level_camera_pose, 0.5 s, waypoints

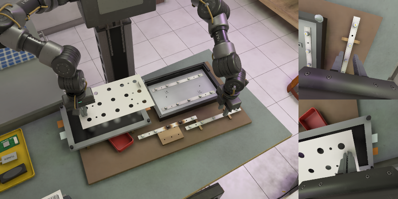R -275 905 594, 0 100 0, -93 0 -38, 1. L 316 980 654, -1 100 0, 37 0 -93, 28. Base. Camera 1053, -1 81 59, 100 1 0
R431726398500600500407500462001 L579745414499600500537500407028 B500500500

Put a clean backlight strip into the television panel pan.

R431726398500600500407500462000 L580754414500600500537500407028
